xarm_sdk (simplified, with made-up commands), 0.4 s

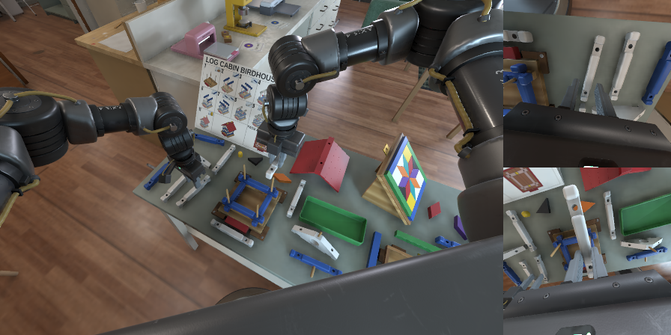R 481 -165 197, 0 0 -100, -66 -75 0, 17. L 545 95 73, 0 0 -100, 77 64 0, 30. Base. Head -12 54. Camera 122 -16 691, 58 -12 -81, -21 -98 0
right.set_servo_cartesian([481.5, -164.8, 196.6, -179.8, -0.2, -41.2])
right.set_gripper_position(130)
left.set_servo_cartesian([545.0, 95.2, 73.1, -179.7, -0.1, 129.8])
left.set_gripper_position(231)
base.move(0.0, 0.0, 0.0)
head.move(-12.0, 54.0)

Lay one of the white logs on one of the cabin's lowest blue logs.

right.set_servo_cartesian([417.5, -113.6, 176.8, -179.8, -0.1, -40.7])
right.set_gripper_position(69)
left.set_servo_cartesian([545.1, 95.3, 72.9, -179.7, -0.1, 129.8])
